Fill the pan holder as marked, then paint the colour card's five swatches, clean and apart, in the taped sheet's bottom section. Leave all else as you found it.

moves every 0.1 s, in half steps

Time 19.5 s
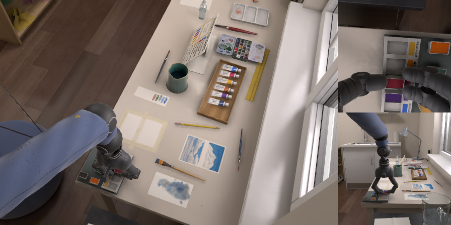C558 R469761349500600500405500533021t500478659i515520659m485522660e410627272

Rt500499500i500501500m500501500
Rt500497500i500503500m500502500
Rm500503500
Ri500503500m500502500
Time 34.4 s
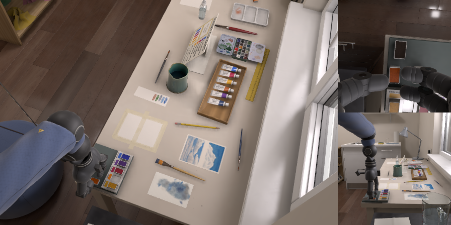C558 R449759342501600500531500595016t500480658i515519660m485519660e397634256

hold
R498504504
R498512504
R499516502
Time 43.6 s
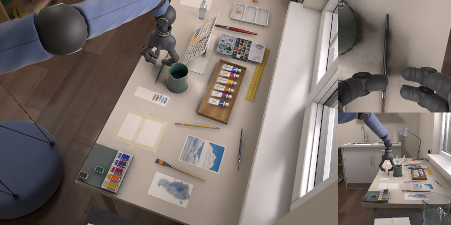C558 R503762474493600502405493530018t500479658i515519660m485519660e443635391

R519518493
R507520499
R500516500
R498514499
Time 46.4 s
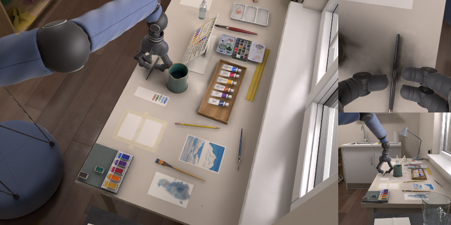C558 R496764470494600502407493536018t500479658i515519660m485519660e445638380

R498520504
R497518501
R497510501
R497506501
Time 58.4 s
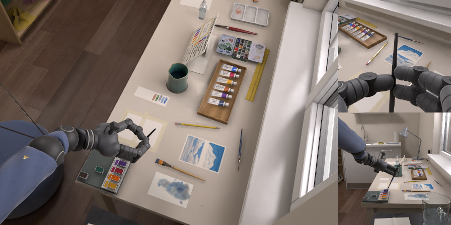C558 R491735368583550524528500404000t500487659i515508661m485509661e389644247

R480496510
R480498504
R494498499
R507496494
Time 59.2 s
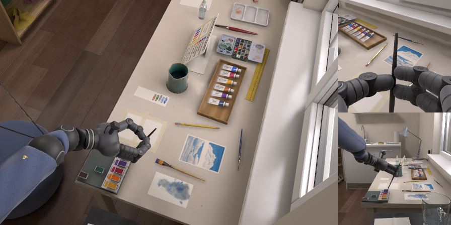C558 R492733368583550524528500404000t500487659i515508661m485509661e388644247

R492474523497494507500e508464515
R488486545494490513500e530458534
R485502575491486520500e558450560
R486510600489482524500e576442582
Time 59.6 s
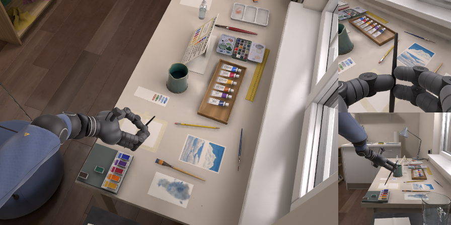C558 R490732379575560529536499407000t500487659i515508661m485509661e395635254

R499518615492486521500e590450600
R513518617495490515500e592466610
R524518618495494511500e589482611
R528518615497494507500e581494609
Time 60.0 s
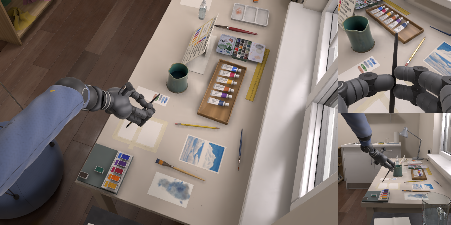C558 R493737404566568531543500410000t500487659i515508661m485509661e415626278

R524518604497496505500
R519514586497496505500
R513514557
R506516529
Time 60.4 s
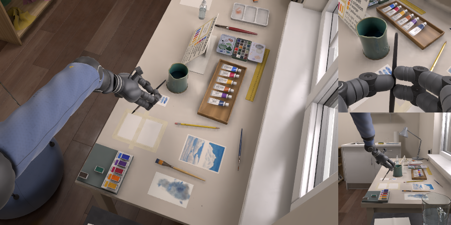C558 R498741419563571531545500411000t500487659i515508661m485509661e427626296

R501510512
hold
hold
hold
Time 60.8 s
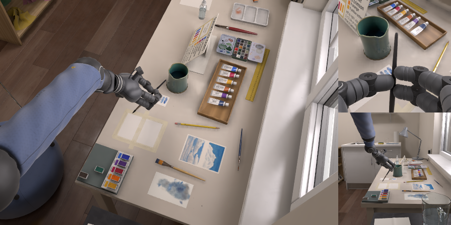C558 R498742420563571532545500411000t500487659i515508661m485509661e428627297

R497504501
R496512500
R496512500
R497510501
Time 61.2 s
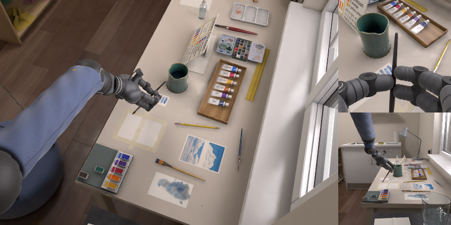C558 R497744420563571532545500411000t500487659i515508661m485509661e428629297

R497508501
R499506502
R499502502
hold
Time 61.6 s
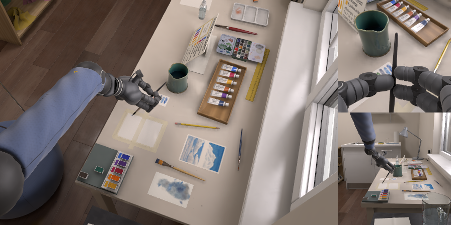C558 R497746420563571532545500411000t500487659i515508661m485509661e429630297

Rt500519483m500489496
hold
hold
R502500501
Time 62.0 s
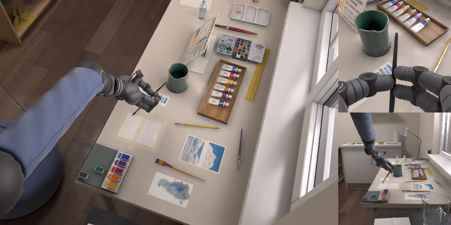C558 R497746420563571532545500411000t500488659i515508661m485509661e429630297

R505502498e499502497
R513500495
R520498494
R522498495
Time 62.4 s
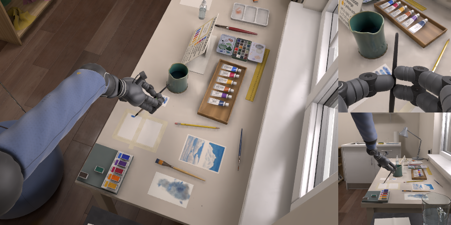C558 R501746419563571532545500411000t500488659i515508661m485509661e429630297

R520498494
R512498493
R501498494
R487498500
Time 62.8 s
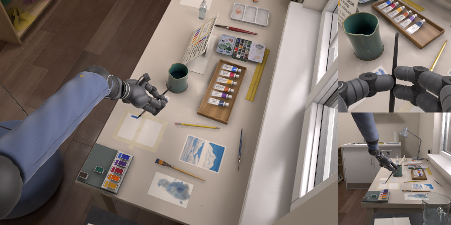C558 R503746417563571532545500411000t500488659i515508661m485509661e428631295

R478498505
R476498509
R475498510
R478498509
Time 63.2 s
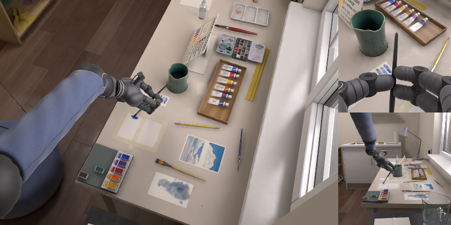C558 R498746418563571532545500411000t500488659i515508661m485509661e428630296

R486496507
R495480506501500498500
R504460511502500496500
R523440526504502491500e498476513
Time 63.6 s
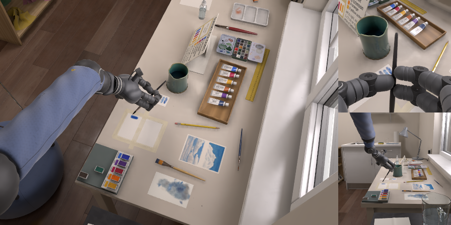C558 R498741420564569532545500411000t500488659i515508661m485509661e428628296

R540426546507504486500e506472529
R552414558509504482500
R559406563510506478500
R563406567511506476500
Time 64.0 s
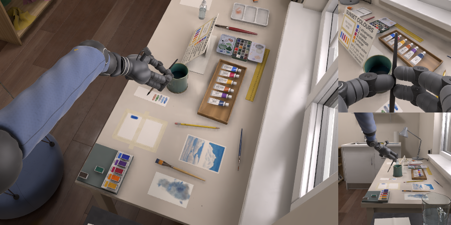C558 R511723432574558534542500409000t500488659i515508661m485509661e429622304

R567414574510506474500
R572436578511506472500e528508562
R573456579514506471500
R559474563511506476500
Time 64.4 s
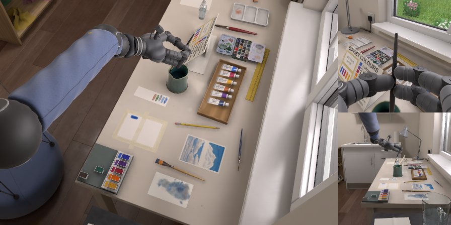C558 R527710448585540534538500407000t500488659i515508661m485509661e435623317

R538488542508504484500
R516492523505502489500
hold
hold
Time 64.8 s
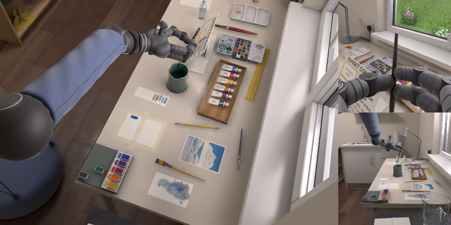C558 R530709452588534534536500407000t500488659i515508661m485509661e438626322

R499500502
R499504502
R498526504
R498550504
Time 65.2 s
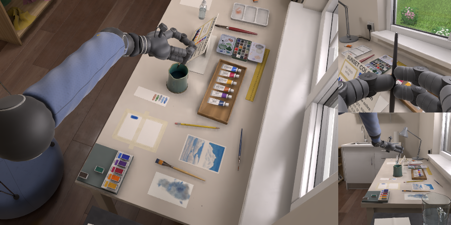C558 R530713452588534534536500407000t500488659i515508661m485509661e438627322

R497574501
R494582499
R486574498
R479554497
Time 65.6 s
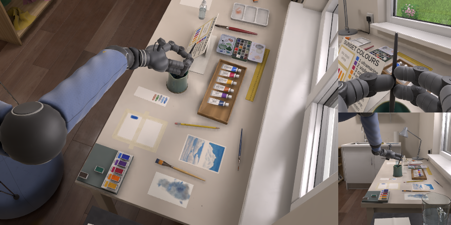C558 R529728452588534534536500407000t500488659i515508661m485509661e441636324

R484528515
R497506534
R516498518
R525498485
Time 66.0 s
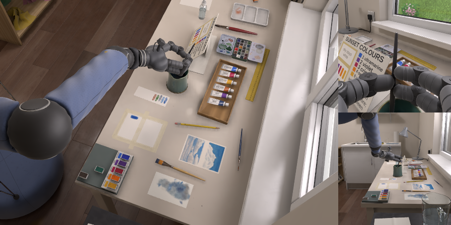C558 R530732454588534534536500407000t500488659i515508661m485509661e443639327

R517498459
R501496461e490488471
R482496487t500519482m500490496e495492491
R473496520
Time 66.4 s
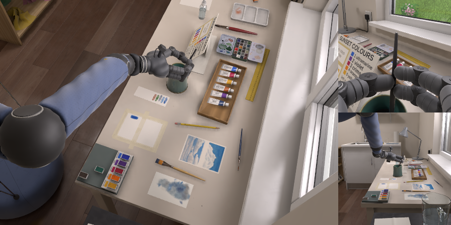C558 R529731449587534535537500407000t500488658i515508661m485509661e441636323

R479498543
R495498544
R515498516
R526498483
